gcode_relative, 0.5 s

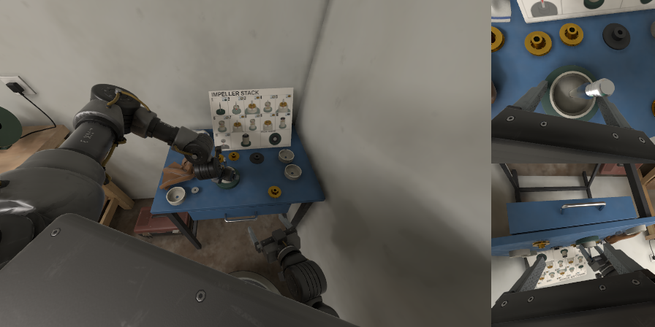R 346 19 870, 67 57 -47, -65 76 0, 110. L 525 246 841, 54 -2 -84, -5 -100 0, 94. Base. Head 18 50. Camera 123 24 1455, 61 20 -77, 31 -95 0

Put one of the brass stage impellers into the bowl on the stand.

T2 G91 G1 X-41.4 Y-0.8 Z30.4 A-0.2 B-0.1 C0.0 S93.9
